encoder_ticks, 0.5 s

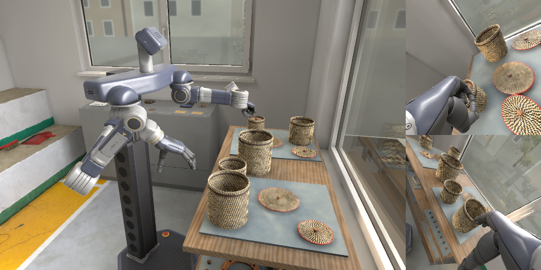R joints 82 64 -50 119 95 -99 -15, 360 -278 262, 2 3 -100, 71 70 3, 96, tips 15 -12 123, 21 106 124, 4 106 125, -13 107 122, -28 104 102. L joints 26 85 94 89 -46 -74 -77, 307 665 148, 4 4 -100, -69 -72 -6, 0, tips 17 -40 106, 19 -51 108, 7 -44 71, -9 -41 64, -21 -39 57. Torso joints 630. Base. Camera 864 -992 752, -44 81 -39, 88 48 -1
2981,2778,1482,3397,3127,924,1879,96,15,-12,123,21,106,124,4,106,125,-13,107,122,-28,104,102,2349,3016,3113,3065,1525,1202,1174,0,17,-40,106,19,-51,108,7,-44,71,-9,-41,64,-21,-39,57,630,0,0,2048

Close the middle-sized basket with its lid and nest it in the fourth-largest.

2979,2780,1483,3397,3129,923,1881,96,15,-12,123,21,106,124,4,106,125,-13,107,122,-28,104,102,2224,2973,3180,3152,1576,1310,1227,15,17,-26,107,17,-67,107,6,-44,73,-10,-41,65,-21,-39,59,629,0,0,2048
